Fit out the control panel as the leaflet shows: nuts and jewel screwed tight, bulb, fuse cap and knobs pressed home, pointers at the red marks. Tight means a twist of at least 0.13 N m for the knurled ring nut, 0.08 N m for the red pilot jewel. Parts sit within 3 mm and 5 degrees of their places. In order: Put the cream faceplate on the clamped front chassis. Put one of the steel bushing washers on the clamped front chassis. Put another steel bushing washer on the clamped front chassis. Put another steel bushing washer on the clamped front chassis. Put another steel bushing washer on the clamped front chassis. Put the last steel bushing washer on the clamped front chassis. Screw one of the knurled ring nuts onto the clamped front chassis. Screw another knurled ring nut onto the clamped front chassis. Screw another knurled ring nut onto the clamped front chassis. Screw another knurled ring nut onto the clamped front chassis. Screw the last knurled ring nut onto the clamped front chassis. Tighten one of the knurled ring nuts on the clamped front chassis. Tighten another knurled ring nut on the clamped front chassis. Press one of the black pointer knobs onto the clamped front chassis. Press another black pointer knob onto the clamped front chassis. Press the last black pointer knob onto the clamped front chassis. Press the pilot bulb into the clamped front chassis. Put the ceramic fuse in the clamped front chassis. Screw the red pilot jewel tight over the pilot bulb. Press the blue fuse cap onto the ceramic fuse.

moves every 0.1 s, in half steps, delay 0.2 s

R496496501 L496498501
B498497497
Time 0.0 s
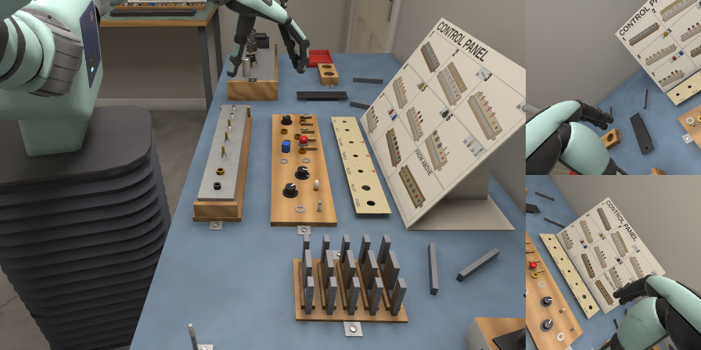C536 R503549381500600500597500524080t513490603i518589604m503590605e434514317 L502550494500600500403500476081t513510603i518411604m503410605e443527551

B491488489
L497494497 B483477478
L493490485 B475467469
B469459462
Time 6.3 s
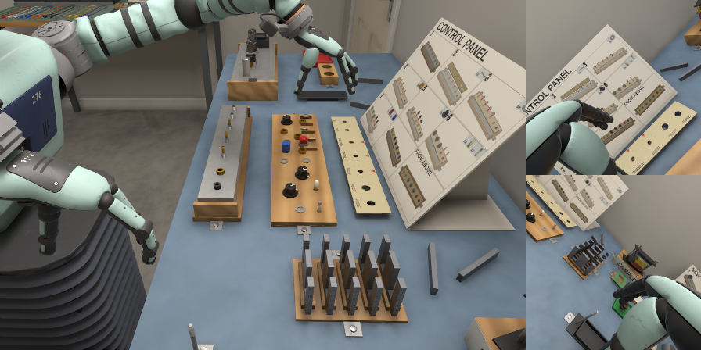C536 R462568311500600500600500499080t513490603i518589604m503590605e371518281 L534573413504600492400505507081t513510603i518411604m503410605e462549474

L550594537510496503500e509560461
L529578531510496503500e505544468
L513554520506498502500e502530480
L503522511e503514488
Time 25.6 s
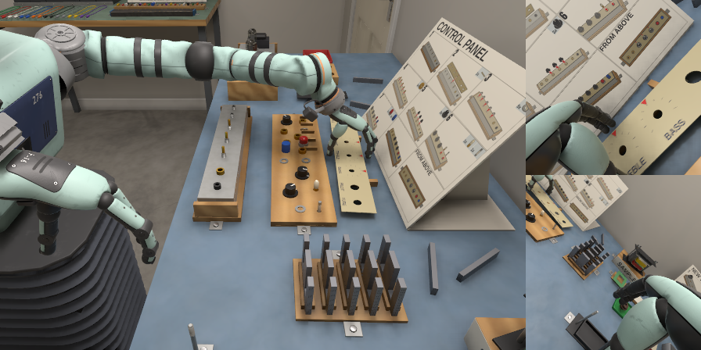C536 R462568311500600500600500499080t513490603i518589604m503590605e370518281 L549614424500600500400500509072t513503604i517419605m504418605e464575469

L496492501i500506500m500505500
L496494501t500495500i500505500m500505500
Lm500501500
Lt500491500i500506500m500503500
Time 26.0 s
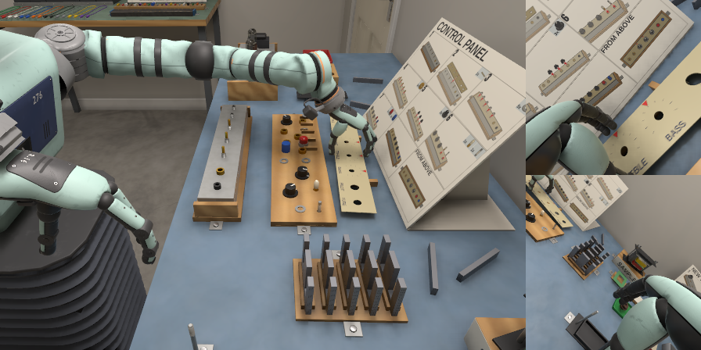C536 R462568311499600500600501499080t513490603i518589604m503590605e370518281 L549613424500600500400500509061t513498604i517425605m504423605e464575469

Lt500498500i500502500m500501500
Lt500492500i500505500m500504500
L498498501t500502500i500498500m500501500
L498502501
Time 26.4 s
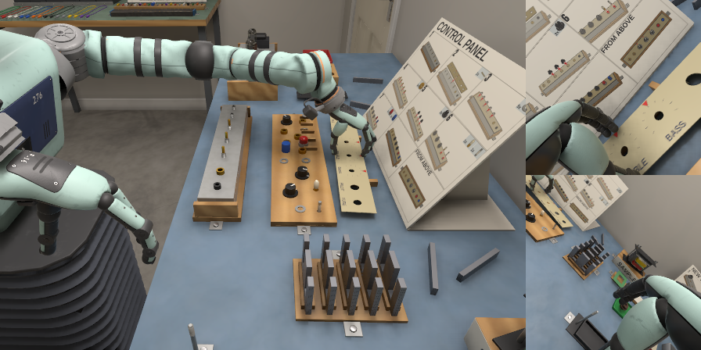C536 R462568311499600500600501499080t513490603i518589604m503590605e370518281 L549613424500600500400500509052t513493604i517429605m504426605e464575469

hold
L497502503t500503500i500498500
Lm499500500
hold
Lt500502500i501498501m499500501
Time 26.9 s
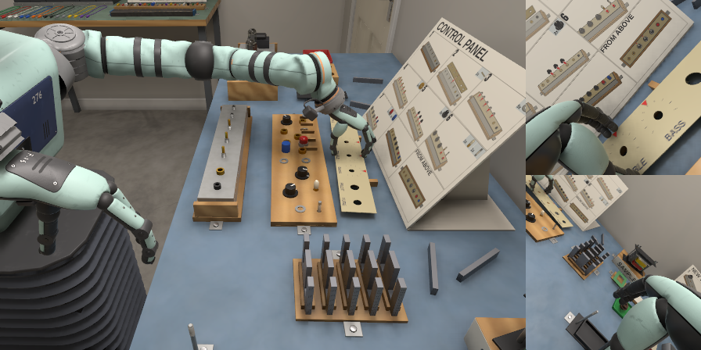C536 R461568311500600500600500499080t513490603i518589604m503590605e370518281 L549613424501600500400501509054t513493605i517428605m504427605e464575469

hold
Lt500498500i500503500m500503501
Lt500495500i500502499m500505500
Li500502499
Lt500495500i500505500m500505500
Lt500495500i500506500m500505500
Lm500501500
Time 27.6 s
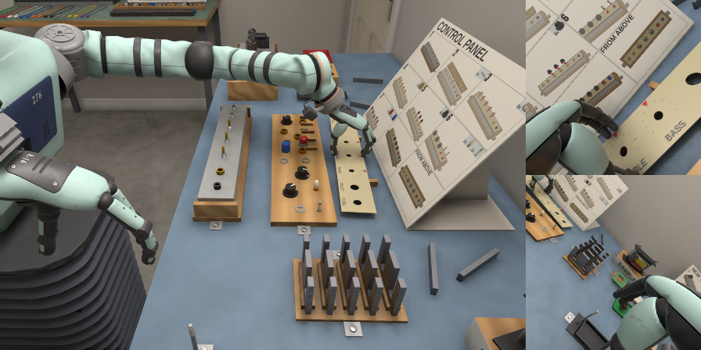C536 R462568311499600500600501499080t513490603i518589604m503590605e371518281 L549613424501600500400501509052t512493605i518428605m503428605e464575469

Lt500495500i499500500
Lt500496500i500503500m500502500
Lt501489499i500508500m500504500
Lt501482497i500513498m500507499
L498498501t501480497i500514498m500508499
L495484503
L491462502
L472436502t502480497
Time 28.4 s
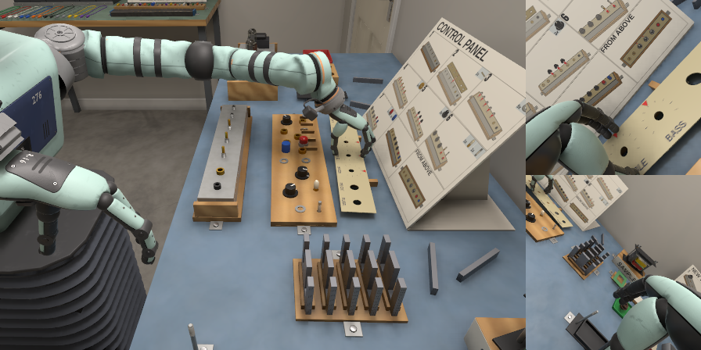C536 R462568311500600500600500499080t513490603i518589604m503590605e371518281 L549613424501600500400501509048t512491605i518431605m503428605e464575468

L448422502
L422428503500498500500
L401444503
L386468505499496502500
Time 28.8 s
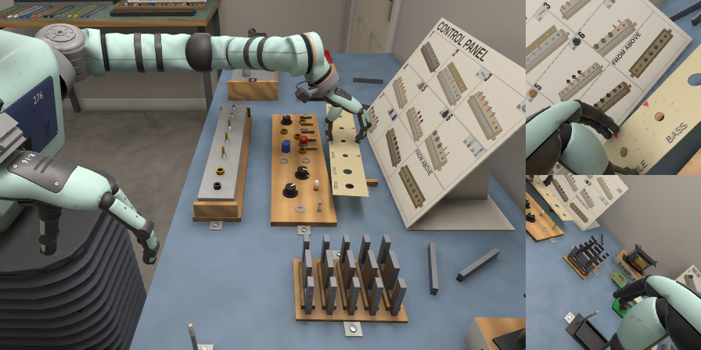C536 R462568311499600500600501499080t513490603i518589604m503590605e370518281 L544602425501600500400501509048t512491605i518431605m504429605e463571474

L376490504
L368498502501498504500e469478558
L366498503501496504500
L374498504
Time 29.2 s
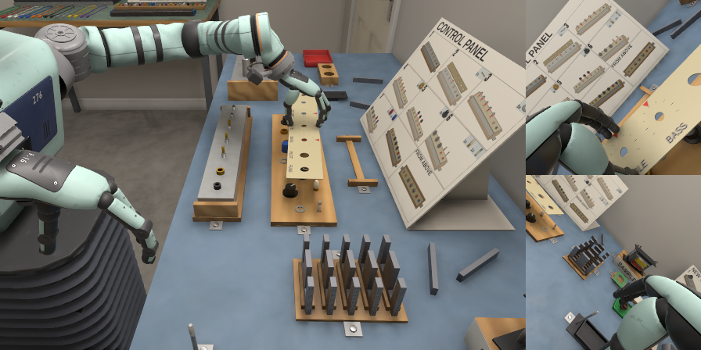C536 R462568312499600500600501499080t513490603i518589604m503590605e370518281 L520594425503600500400503506048t512491605i518431605m504429605e457567489

L385498503501498504500
L401498503501498504500
L422500503501498504500
L449504502
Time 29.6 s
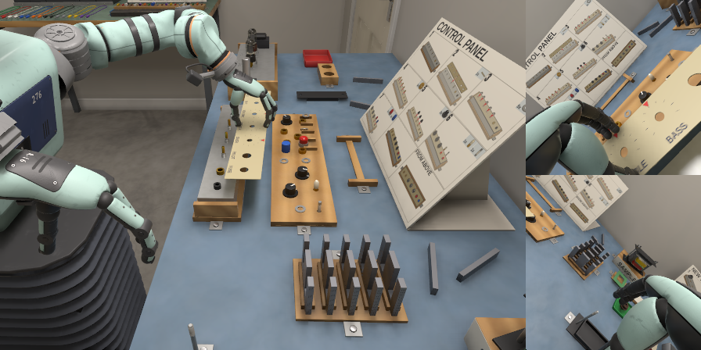C536 R461568312499600500600501499080t513490603i518589604m503590605e371518281 L492594425502600500400502504048t512491605i518431605m504429605e451561499

L475508501
L489504501
L496500501
hold
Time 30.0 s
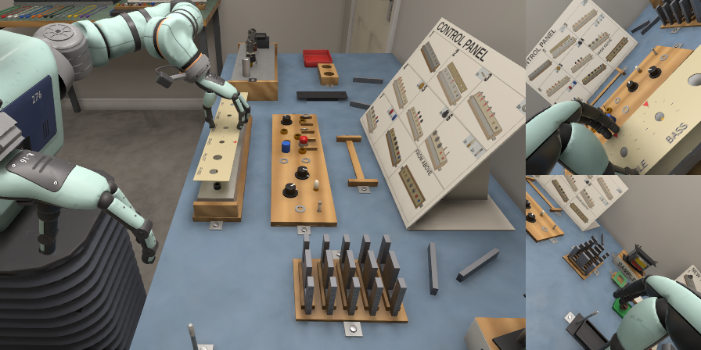C536 R462568312499600500600501499080t513490603i518589604m503590605e371518281 L481596426501600500400501503048t512491605i518431605m504429605e449557501

hold
L500498500500496500500
L502504499500494500500
L501512498
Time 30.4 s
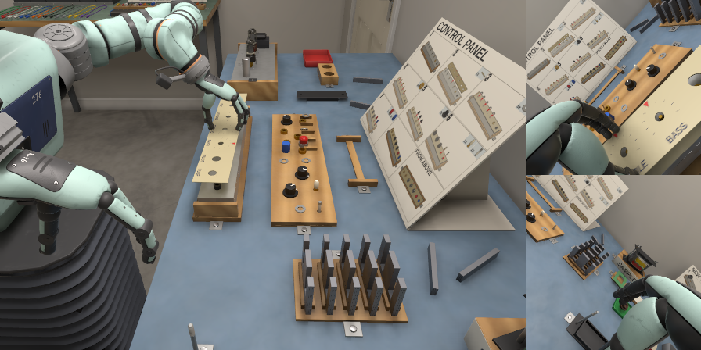C536 R462568312499600500600501499080t513490603i518589604m503590605e371518281 L480596426500600500400500502048t512491605i518431605m504429605e449557501

L498518499
L498518501
L498514501
L498512501
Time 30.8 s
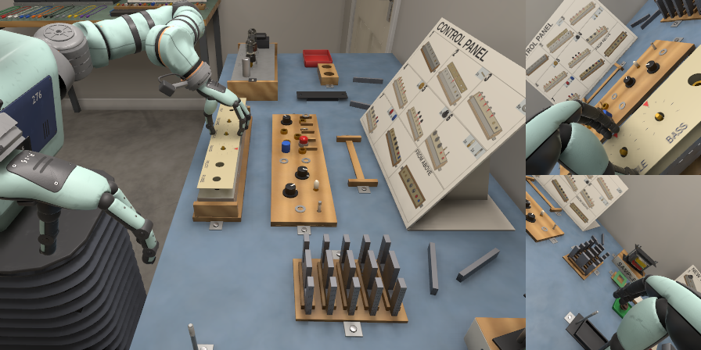C536 R462568312499600500600501499080t513490603i518589604m503590605e371518281 L481600426500600500400500500048t512491605i518431605m504429605e450559500

L498512501
L498510501
L498508501
hold
